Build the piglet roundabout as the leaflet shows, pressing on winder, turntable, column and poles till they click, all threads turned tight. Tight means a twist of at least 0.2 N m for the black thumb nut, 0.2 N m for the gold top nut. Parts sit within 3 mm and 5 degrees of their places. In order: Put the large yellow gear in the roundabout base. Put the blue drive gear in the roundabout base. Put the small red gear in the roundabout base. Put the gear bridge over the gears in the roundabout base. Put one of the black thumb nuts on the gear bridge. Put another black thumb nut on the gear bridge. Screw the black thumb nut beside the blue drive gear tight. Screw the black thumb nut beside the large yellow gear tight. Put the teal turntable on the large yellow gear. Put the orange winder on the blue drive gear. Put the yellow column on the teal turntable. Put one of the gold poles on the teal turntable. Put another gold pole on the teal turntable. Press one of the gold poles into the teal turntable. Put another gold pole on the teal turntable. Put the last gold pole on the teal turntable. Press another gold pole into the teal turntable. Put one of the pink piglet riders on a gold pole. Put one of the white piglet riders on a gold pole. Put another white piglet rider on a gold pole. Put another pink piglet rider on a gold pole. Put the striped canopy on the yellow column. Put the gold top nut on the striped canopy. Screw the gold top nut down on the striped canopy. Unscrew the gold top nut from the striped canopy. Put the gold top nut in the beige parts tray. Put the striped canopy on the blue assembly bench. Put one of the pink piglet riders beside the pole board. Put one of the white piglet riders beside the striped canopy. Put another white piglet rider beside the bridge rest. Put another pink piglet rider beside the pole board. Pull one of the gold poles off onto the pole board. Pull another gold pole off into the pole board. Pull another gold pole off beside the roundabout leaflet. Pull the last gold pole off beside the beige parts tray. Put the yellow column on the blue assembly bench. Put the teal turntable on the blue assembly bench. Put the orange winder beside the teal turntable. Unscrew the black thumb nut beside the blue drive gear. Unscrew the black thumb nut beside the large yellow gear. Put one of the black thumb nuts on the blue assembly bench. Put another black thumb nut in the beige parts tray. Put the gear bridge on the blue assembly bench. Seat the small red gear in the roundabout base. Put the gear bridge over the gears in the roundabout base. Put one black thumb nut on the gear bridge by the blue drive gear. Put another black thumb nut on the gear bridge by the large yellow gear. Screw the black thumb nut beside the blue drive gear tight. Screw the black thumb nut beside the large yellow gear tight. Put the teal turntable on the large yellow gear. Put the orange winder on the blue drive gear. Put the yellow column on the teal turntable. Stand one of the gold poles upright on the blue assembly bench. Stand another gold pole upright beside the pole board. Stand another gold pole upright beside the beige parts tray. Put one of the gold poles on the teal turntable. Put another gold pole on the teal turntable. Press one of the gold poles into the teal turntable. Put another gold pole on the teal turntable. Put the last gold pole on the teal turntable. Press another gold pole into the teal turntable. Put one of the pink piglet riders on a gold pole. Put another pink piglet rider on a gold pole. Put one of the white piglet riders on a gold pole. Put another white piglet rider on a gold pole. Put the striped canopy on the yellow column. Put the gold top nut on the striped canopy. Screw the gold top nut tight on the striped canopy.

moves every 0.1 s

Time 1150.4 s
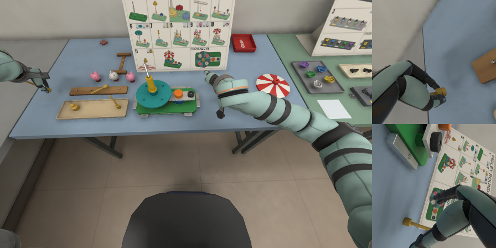C562 R531595346549564559426494567081t513490603i520589604m506590605e595580279 L361599342477597489543499409003t513471604i514448605m506463553e370548252 E501546

L502497503493500517500
L502498503493499516500
L501499503492499517500
L501500503492500516500
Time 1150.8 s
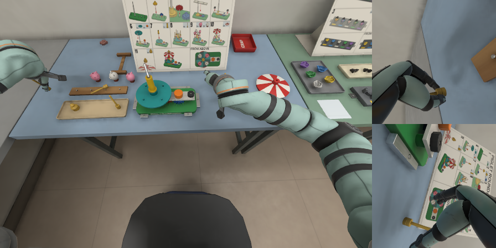C562 R531595346549564559426494567081t513490603i520589604m506590605e595580279 L361599344454586478543500410003t513471604i514448605m506463553e374552260 E501546

L502504502494500513500
L502508501496500509500
L501505500498500505500
hold
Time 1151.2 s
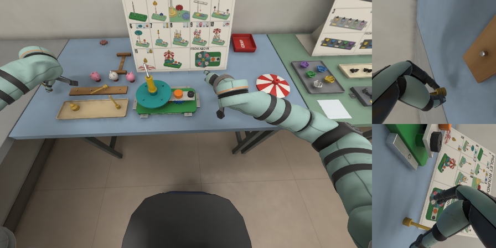C562 R531595346549564559426494567081t513490603i520589604m506590605e595580279 L360601345442577472543500410003t513471604i514448605m506463553e376556264 E501546

hold
hold
hold
L501503499503500500500t502492498m500499499
L500507498505500500500
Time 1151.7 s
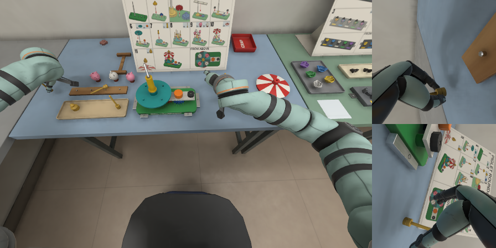C562 R531595346549564559426494567081t513490603i520589604m506590605e595580279 L360602345442577474543502410003t513471604i514448605m506462553e376556263 E501546

L500507498
L500507499
L501505499
L501503499
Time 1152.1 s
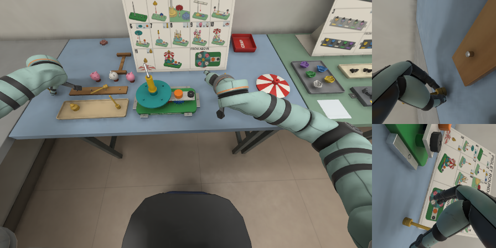C562 R531595346549564559426494567081t513490603i520589604m506590605e595580279 L360606345442578475543504410004t514471604i514448605m506462552e376558263 E501546

hold
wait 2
Lt501494498i500507498
Lt500498499i500502499
Lt500501500i500499500
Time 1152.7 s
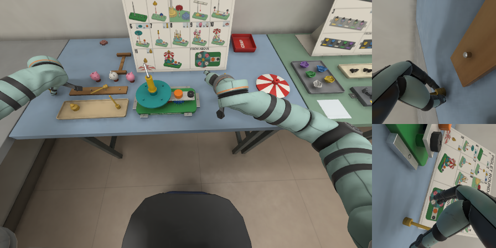C562 R531595346549564559426494567081t513490603i520589604m506590605e595580279 L360606345442578476543504410004t513472604i513448605m506462552e376558263 E501546

Li501499500
Lt501502500i501498500
Lt500503500i500498500
Lt500508500i500494500m500501502
L501497499t500509500i499493500m500501505
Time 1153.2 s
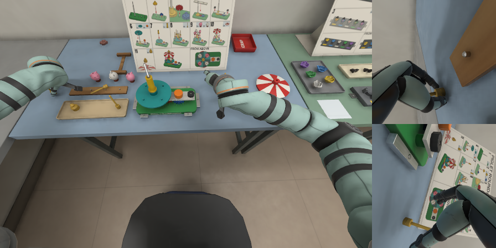C562 R531595346549564559426494567081t513490603i520589604m506590605e595580279 L360607345442578475543504410010t513476604i514444605m506462553e376558263 E501546

Lm500502506
Lt500504500m500501506
Lm499500505
hold
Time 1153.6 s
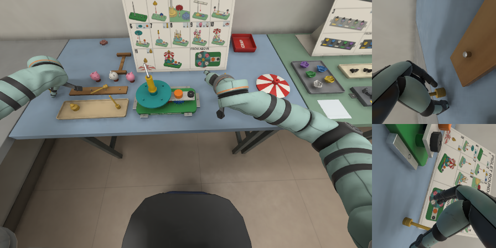C562 R531595346549564559426494567081t513490603i520589604m506590605e595580279 L360606345442578475543504410019t513482604i513438605m506464560e376558263 E501546

Lm500500502
L501497499
Lm500500501
hold
L502496499
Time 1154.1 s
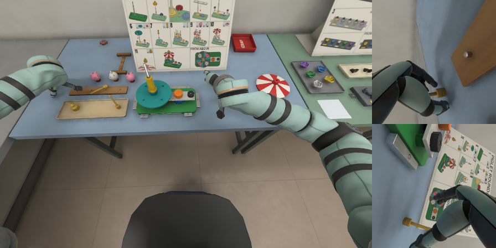C562 R531595346549564559426494567081t513490603i520589604m506590605e595580279 L360606345442578475543504410019t513483604i513438605m505463562e376558263 E501546

L509487502
L517477505
L522475505503499496500
L523478504505499490500
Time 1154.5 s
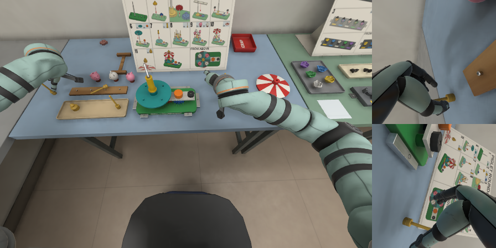C562 R531595346549564559426494567081t513490603i520589604m506590605e595580279 L368598347446581478544505410019t513483604i513438605m505463562e377557265 E501546

L521483501506499486500
L519488499508498485500
L519490498509498484500
L519491498508499483500
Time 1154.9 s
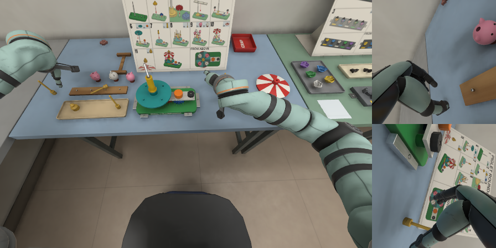C562 R531595346549564559426494567081t513490603i520589604m506590605e595580279 L377594347467593487547504412019t513483604i513438605m505463562e375554263 E501546

L518491499508499483500
L518493498509498484500
L518494498509498484500
L519496498508499484500e495496491
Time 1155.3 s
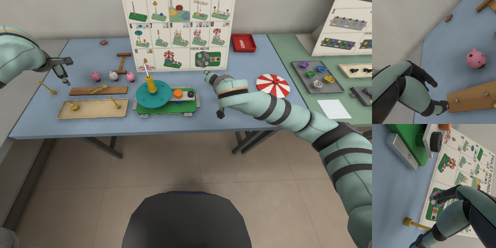C562 R531595346549564559426494567081t513490603i520589604m506590605e595580279 L386592348491600499550504413019t513483604i513438605m505463562e373552258 E501546

L519498498508499483500e495498490
L519499498509499483500
L518500498509499484500
L519502498509499484500
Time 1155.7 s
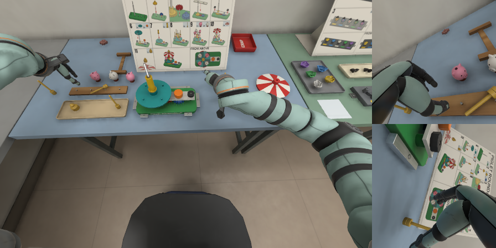C562 R531595346549564559426494567081t513490603i520589604m506590605e595580279 L395592347516598512552502415019t513483604i513438605m505463562e370551253 E501546

L519503499509499484500
L519504498509499484500
L519505498509499484500
L518505498509500484500
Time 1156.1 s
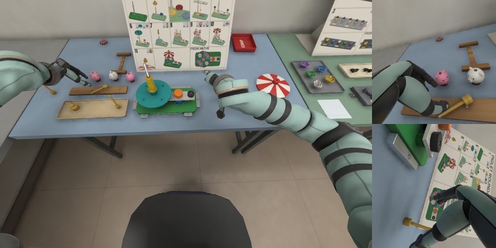C562 R531595346549564559426494567081t513490603i520589604m506590605e595580279 L404595348539589525554501416019t513483604i513438605m505463562e369555248 E501546

L515508498508500487500
L510510498505499492500
L506507499502500496500
L502501499501500499500
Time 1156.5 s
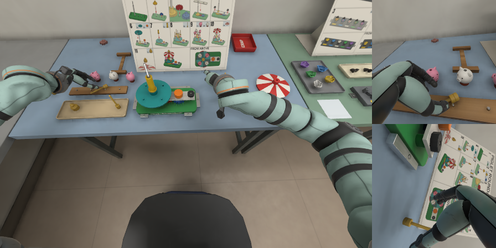C562 R531595346549564559426494567081t513490603i520589604m506590605e595580279 L408598348548582531554500416019t513483604i513438605m505463562e369560245 E501546

L501498499
L501498499
L501500499t500497500i500502500
L502507497500502500500t500495500i500504500
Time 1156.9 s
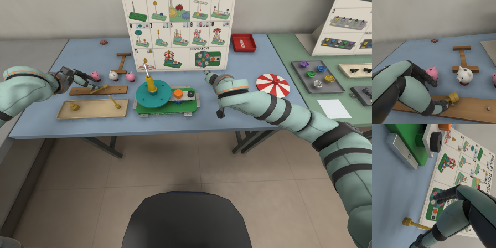C562 R531595346549564559426494567081t513490603i520589604m506590605e595580279 L408599348548582531554500416018t513482604i513439605m505463562e369561245 E501546

L503513496500504500500
L505514499t500496500i500504500
L506511501t500496500i500504500
L505505501i500504500
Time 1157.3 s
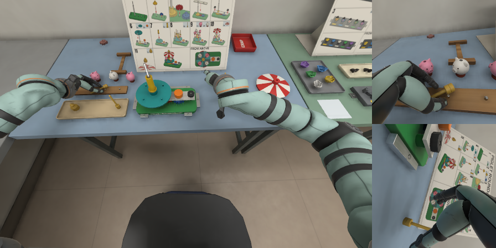C562 R531595346549564559426494567081t513490603i520589604m506590605e595580279 L410605348549582529551500414010t513477604i513443605m505463562e370565245 E501546

Lt499500500i500501500
L501500499t499495499i500504499m500500499
Lt500491498i501508498m500500497
Lt500492498
